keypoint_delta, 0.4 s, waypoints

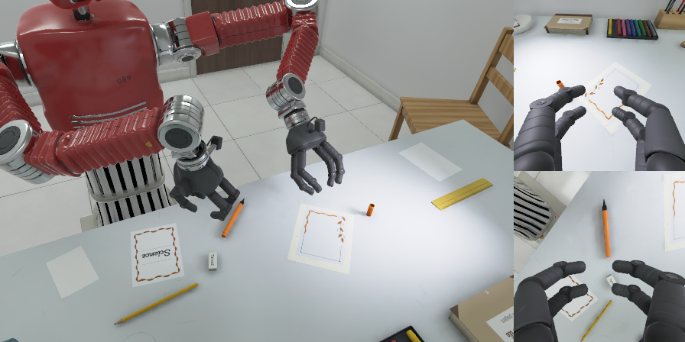R -83 579 529, 13 99 11, 91 -7 -41, 33, tips 18 -25 130, 18 25 131, -18 25 131, -18 -25 131. L 176 585 618, 39 63 -67, -87 2 -49, 40, tips 18 28 147, 18 -28 147, -18 -28 147, -18 28 147. Camera 675, 2 66 75, 100 -3 0

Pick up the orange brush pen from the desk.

R546549518466500473477507478t500500500i500500500m500500500r500500500 L565513497568486519536489544t500500500i500500500m500500500r500500500
